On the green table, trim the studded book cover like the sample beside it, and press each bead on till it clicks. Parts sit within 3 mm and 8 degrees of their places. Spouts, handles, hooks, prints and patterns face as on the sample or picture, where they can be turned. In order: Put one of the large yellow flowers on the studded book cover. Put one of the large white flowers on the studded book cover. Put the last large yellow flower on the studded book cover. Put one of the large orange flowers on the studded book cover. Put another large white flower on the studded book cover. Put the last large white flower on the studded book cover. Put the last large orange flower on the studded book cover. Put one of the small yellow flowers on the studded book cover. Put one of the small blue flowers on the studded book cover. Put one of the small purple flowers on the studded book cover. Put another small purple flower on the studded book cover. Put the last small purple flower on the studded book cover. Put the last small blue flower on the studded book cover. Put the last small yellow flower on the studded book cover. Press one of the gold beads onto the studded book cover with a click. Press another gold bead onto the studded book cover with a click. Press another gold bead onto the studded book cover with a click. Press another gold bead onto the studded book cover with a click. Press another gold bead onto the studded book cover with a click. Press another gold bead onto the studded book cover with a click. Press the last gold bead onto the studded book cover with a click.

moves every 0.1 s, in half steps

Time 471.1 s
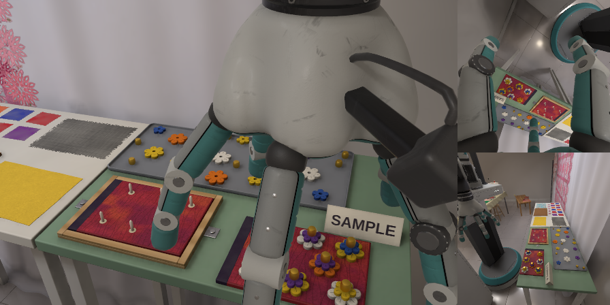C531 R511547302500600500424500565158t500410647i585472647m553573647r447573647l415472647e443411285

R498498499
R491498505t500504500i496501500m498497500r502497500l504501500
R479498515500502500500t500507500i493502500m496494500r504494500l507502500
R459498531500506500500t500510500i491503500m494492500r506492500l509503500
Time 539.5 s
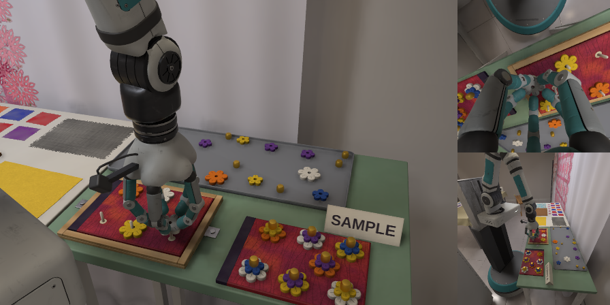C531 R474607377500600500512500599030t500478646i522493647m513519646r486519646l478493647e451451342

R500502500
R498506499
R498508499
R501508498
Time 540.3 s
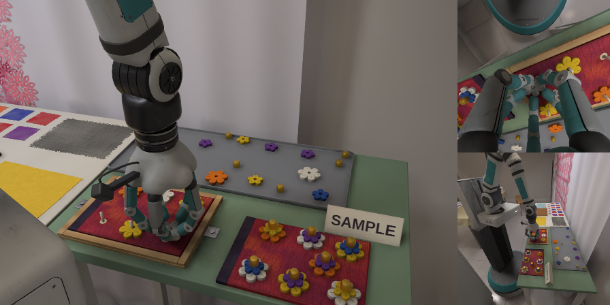C531 R474610377500600500512500599030t500478646i522493647m513519646r486519646l478493647e453453345

R501508498
R499510497
R499510497
R501508498
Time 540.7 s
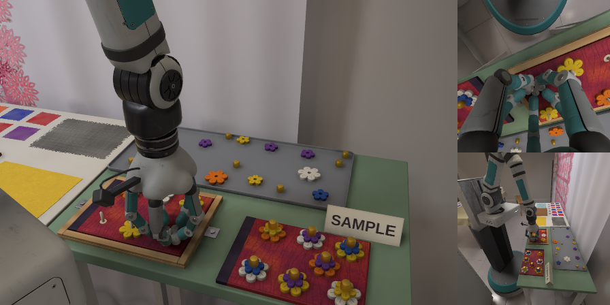C531 R474613377500600500512500599030t500478646i522493647m513519646r486519646l478493647e455455347

hold
hold
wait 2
Rt500501500i497501498m499498499r502498499l503501498
Rt500497500i501500499m501502500r499502500l499499499
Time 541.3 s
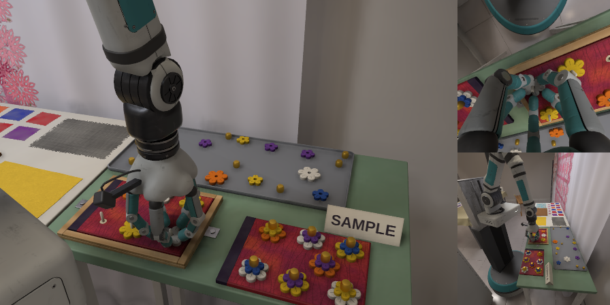C531 R474613377500600500512500599030t500477646i523492646m513519646r486519646l478493646e455455348

Rt500495501i504499500m503504501r498504501l496498500
Rt500495501r497504501l495498500
hold
R501496498t500498500i502499500
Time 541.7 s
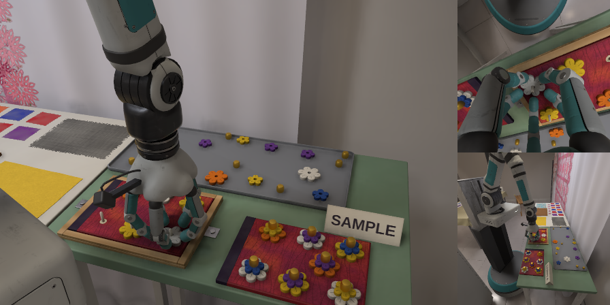C531 R474613377500600500512500599039t500473647i526492646m516522646r484522647l474491646e455455348

R506484500t500498500i502499500m502502500r499502500l498500500
R513472505
R533464520t500495500i505499500m503504500r497504500l496499500
R554464536500498500500t500495500i505499500m503504500r497504500l495498500
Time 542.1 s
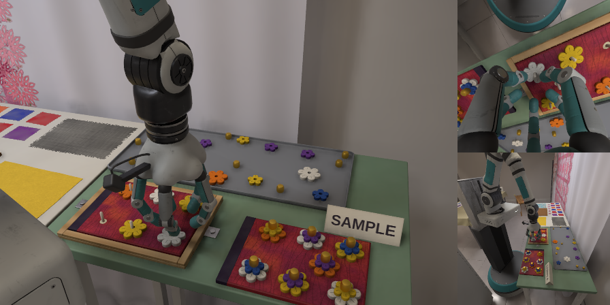C531 R479607381500600500512500599046t500469646i529491646m518525646r482525647l471491646e454453344

R571470549500496500500i504499500
R579480555500496500500
R583488556500496500500
R583492556500494500500
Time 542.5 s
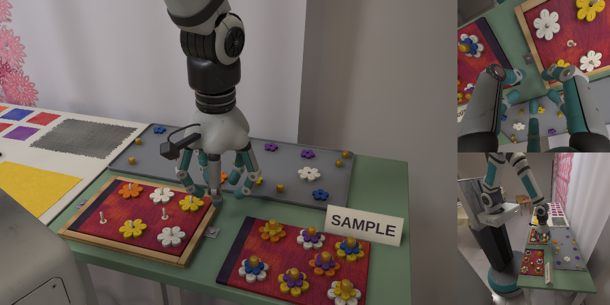C531 R497604393500600500508500600051t500466646i532490646m520527646r480527647l468489646e460456347

R583496556500494500500
R583500556501494498500
R583504556501494498500
R582506554
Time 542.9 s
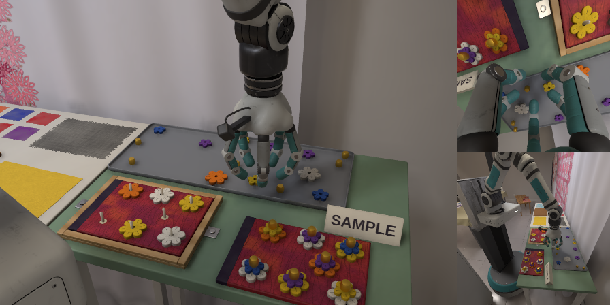C531 R515604406500600499504501600051t500466646i532490646m520527646r480527647l468489646e469465354

R581508556502496501500
R581512556503494499500
R576518551501494498500
R566520545501494498500
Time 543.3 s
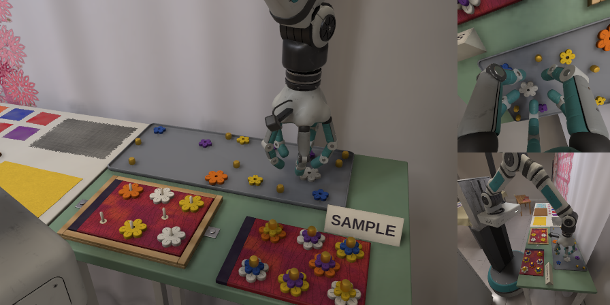C531 R532608418499600499500501600051t500466646i532490646m520527646r480527647l468489646e478477361

R546520530
R528520516501498498500
R512512507
hold
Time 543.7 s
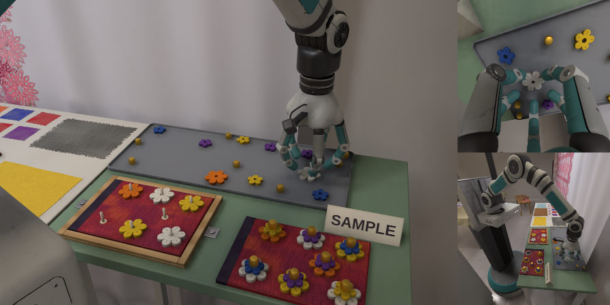C531 R538612422500600500498500600051t500466646i532490646m520527646r480527647l468489646e483485364

hold
hold
R502508496502500501500
R502518496504500502500
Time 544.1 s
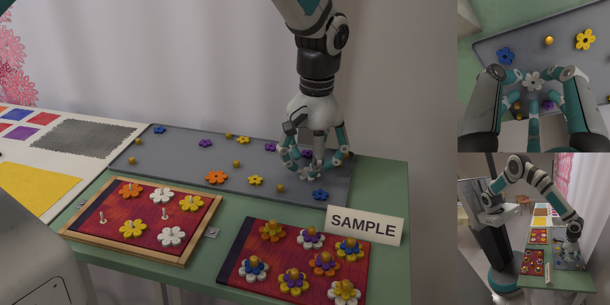C531 R538613422500600500498499600051t500466646i532490646m520527646r480527647l468489646e483485364

R502520496
R501516498
R501510498
R499504497
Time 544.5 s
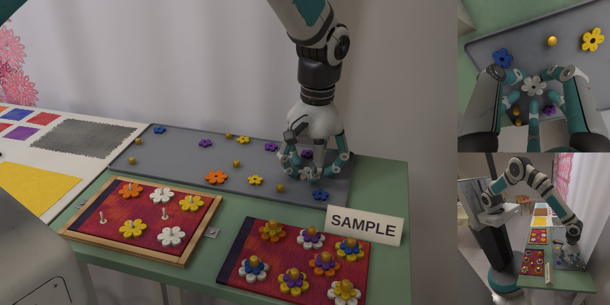C531 R538616422499600501498499600051t500466646i532490646m520527646r480527647l468489646e484487365

hold
hold
Rt500502500i499500500m499499500r501498500l501500500
Rt500505500i495501500m497496500r503495500l504501500
Rt500508500i492502500m495493500r505493500l508503500
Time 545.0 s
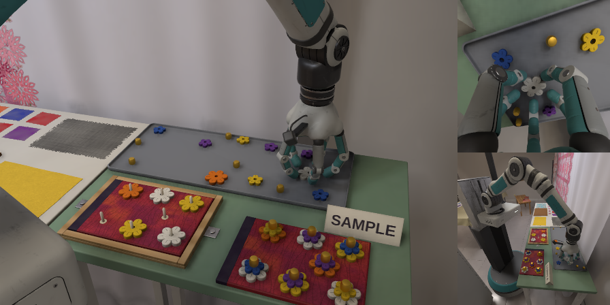C531 R538616422499600501498499600046t500469647i530490647m518525647r482525647l469490646e484487365

Rt500510500i490503500m494491500r507491500l510504500
Rt500510500i490503500m494491500r504495500l511504500
Rt500500499i495502500m497496500r501499499l505501500
Rt500502499i498501499m499499499r502496498l502500499
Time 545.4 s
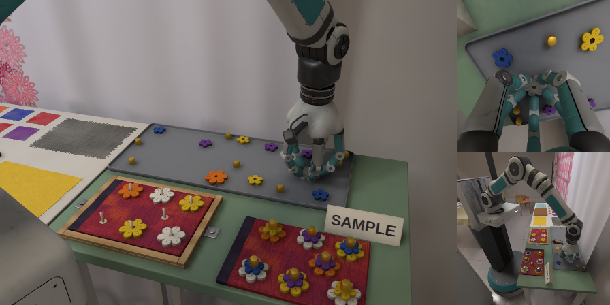C531 R538616422500600501498499600031t500477646i522493647m513518647r486520647l477493647e484487365

Rt500504498i495502497m497496497r504493497l505501497
Rt500505499
hold
hold
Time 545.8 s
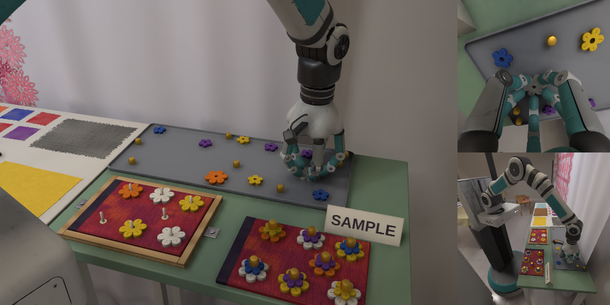C531 R538616422500600501498499600029t500478646i523493647m513518646r486519647l477493646e484487365

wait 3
R499500497
R499498497
R499494497
R499490497
R495480496
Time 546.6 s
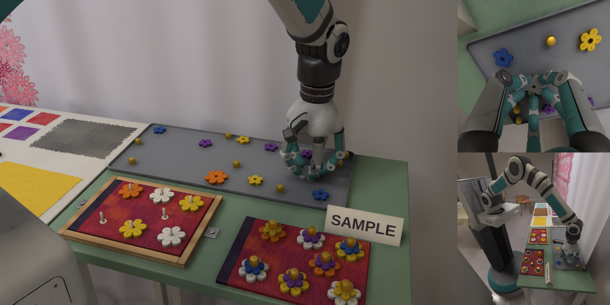C531 R538615422499600501498499600029t500478646i523493647m513518646r486518647l477493646e484486365

R483472493
R457464484
R433460474
R413464465
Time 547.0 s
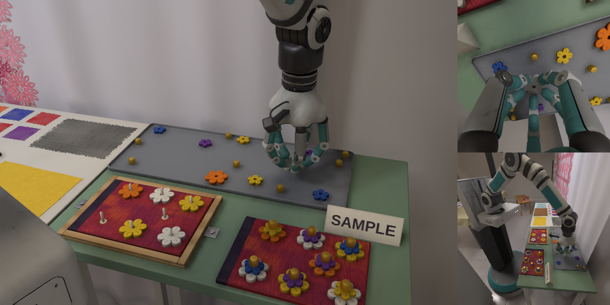C531 R527607418500600502498498600028t500478646i523493647m513518646r486518647l477493646e478477362

R399472462
R395480460
R395486460
R395490460
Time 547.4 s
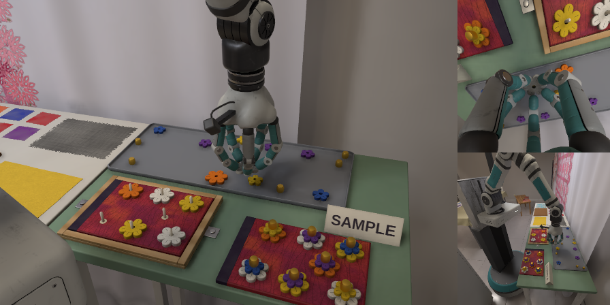C531 R503603410500600502498498600028t500478646i523493647m513518646r486518647l477493646e466464356

R395492460
R395494460497500501500
R395496460
R395500460
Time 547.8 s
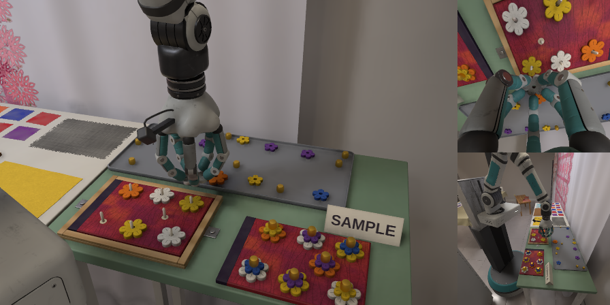C531 R480603402500600501498500600028t500478646i523493647m513518646r486518647l477493646e454456351

R395500460
R396502459
R396504459
R399508462
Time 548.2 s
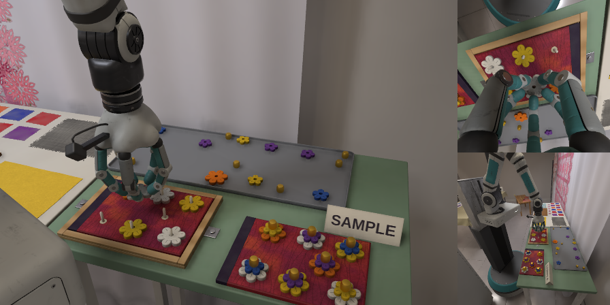C531 R457604393500600500498500600028t500478646i523493647m513518646r486518647l477493646e443452347

R408510466
R433512474
R458512482
R480508491
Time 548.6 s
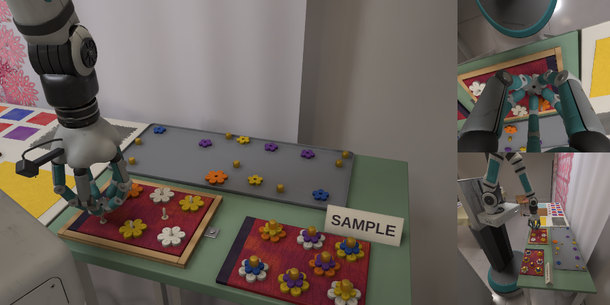C531 R444606388500600500498500600028t500478646i523493647m513518646r486518647l477493646e437451347

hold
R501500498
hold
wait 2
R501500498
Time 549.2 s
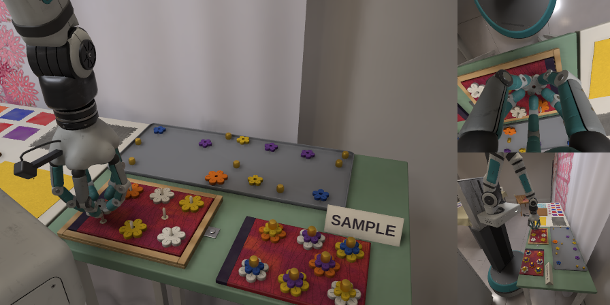C531 R443607388500600500498500600028t500478646i523493647m513518646r486518647l477493646e437451347

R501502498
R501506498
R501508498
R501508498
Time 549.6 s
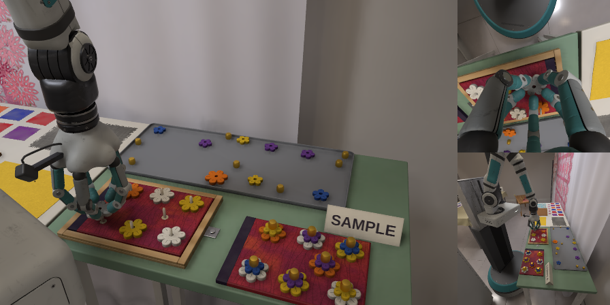C531 R443608388500600500498500600028t500478646i523493647m513518646r486518647l477493646e437452349

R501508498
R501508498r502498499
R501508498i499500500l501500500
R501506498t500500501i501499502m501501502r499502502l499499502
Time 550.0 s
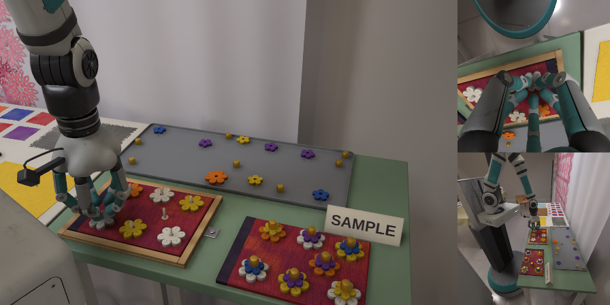C531 R443610388500600500498500600020t500481645i518495644m511515644r490513644l482494644e437453351

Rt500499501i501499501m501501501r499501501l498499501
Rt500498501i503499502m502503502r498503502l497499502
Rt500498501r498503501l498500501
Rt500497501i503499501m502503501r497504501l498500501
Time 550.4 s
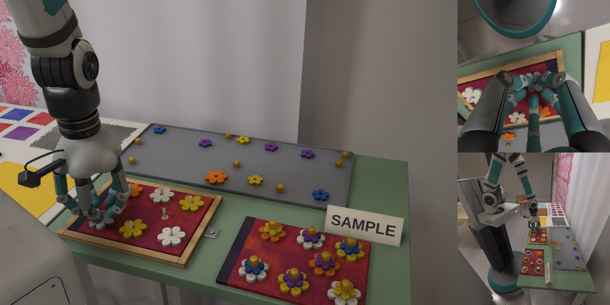C531 R443611388500600500498500600026t500479647i520493647m512517646r488516646l479493646e438453351

Rt500499500i501500500m501501500r499502500
R504488500t500497500i503499500m502502500r498503500l497499500
R511474505t500499500i501500500m501500500r500501500l499500500
R531466519500498500500t500496500i504499500m502503500r498503500l497499500
